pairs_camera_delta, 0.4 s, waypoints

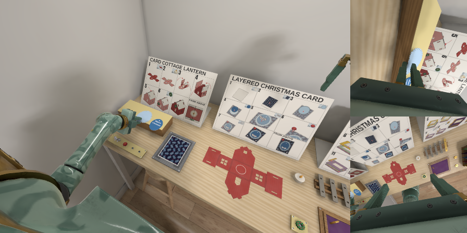R 462 -58 392, 0 70 72, 79 44 -43, 110. L -191 20 793, 36 -3 93, 31 -94 -15, 12. Base. Head 29 46. Camera 659, 0 -70 -72

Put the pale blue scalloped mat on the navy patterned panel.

R: position x=+0 y=+0 z=+0 | L: position x=-1 y=-3 z=-5 rotation rx=+0.0 ry=+0.3 rz=+0.3 grip=-12
